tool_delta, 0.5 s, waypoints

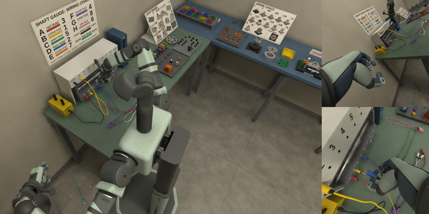R -329 1044 1003, -71 70 -11, 50 61 61, 3, tips 15 27 90, 15 48 92, 5 38 52, -9 36 47. L -439 1006 367, 12 91 39, 34 33 -88, 14, tips 14 -21 90, 14 -58 92, 5 -37 62, -8 -34 56. Base. Camera 2106, 7 79 62, 100 -8 0

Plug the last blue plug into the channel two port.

R535474521513490495497t501507497i501493496m500500500r500500500 L500499500500500500499t500500500i500500500m500500500r500500500 B500500500
